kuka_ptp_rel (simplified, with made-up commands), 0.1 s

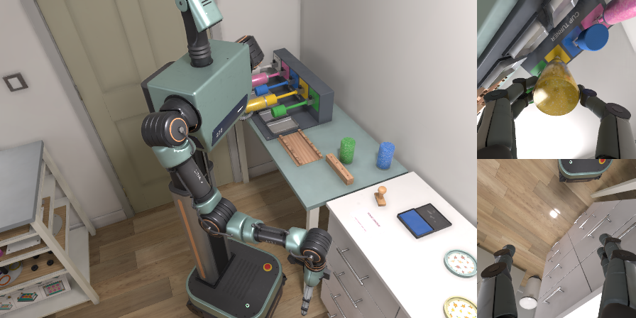R joints 17 1 86 1 -103 -90, 507 -246 931, 0 0 -100, 0 100 0, 126, tips 0 -75 146, 12 74 147, -12 74 147. L joints -60 14 44 -121 -94 63, -132 552 954, 68 73 2, -53 47 71, 53, tips 0 36 145, 12 -35 147, -12 -34 146. Torso joints 873. Base. Camera 659 -782 1976, -42 62 -66, 87 48 -10

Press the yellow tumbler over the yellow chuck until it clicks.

L: PTP_REL {A1 -0.27, A2 1.55, A3 1.96, A4 1.17, A5 1.70, A6 -1.01}
L: GRIP(38.8)
